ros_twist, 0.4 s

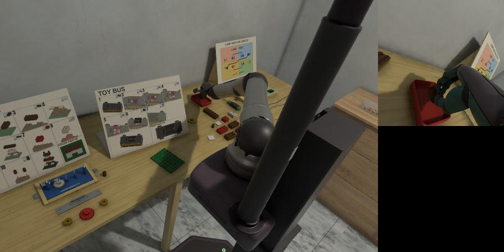R 703 -482 815, 36 -24 -90, 75 -51 43, 9, tips 15 35 124, 24 59 124, 6 59 124, -10 43 56, -22 42 51. Base. Camera -187 561 1621, 53 -58 -61, -65 -75 14

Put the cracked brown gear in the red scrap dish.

twist: {linear: {x: 0.001, y: 0.000, z: -0.026}, angular: {x: 0.00, y: 0.00, z: 0.00}}
gripper: {position: 0.000}
thumb: {thumb_x: 0.002, thumb_y: 0.002, thumb_z: 0.002}
index: {index_x: 0.000, index_y: 0.000, index_z: 0.000}
middle: {middle_x: 0.000, middle_y: -0.001, middle_z: 0.003}
ring: {ring_x: 0.000, ring_y: 0.000, ring_z: 0.000}
little: {little_x: 0.000, little_y: 0.000, little_z: 0.000}
cmd_vel: {linear: {x: 0.000, y: 0.000}, angular: {z: 0.000}}
